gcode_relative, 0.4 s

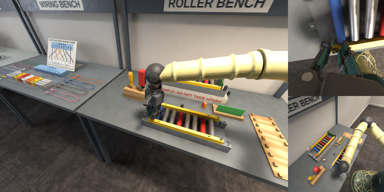R 568 84 91, -1 -1 -100, -59 -81 1, 22. Base. Camera 135 22 541, 77 20 -61, 25 -97 0

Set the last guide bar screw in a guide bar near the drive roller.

G91 G1 X30.9 Y-47.3 Z19.6 A0.1 B0.0 C-16.9 S21.9
